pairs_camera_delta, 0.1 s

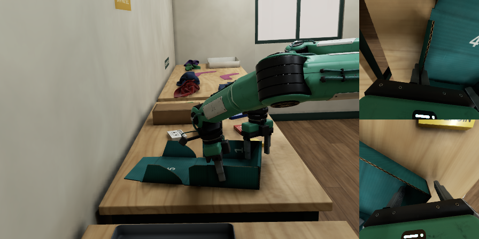R 286 124 1310, 6 96 26, 87 -17 45, 79. L 134 179 1123, 26 94 22, 22 -28 93, 3. Base. Camera 1316, -5 -96 -26

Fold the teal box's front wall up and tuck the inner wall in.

R: position x=-3 y=+3 z=-12 rotation rx=+1.1 ry=+18.1 rz=+2.0 grip=-18 | L: position x=+1 y=+10 z=+3 rotation rx=+0.0 ry=-0.4 rz=-0.4 grip=-3 | base forward=+0 left=+0 turn_left=+0.0
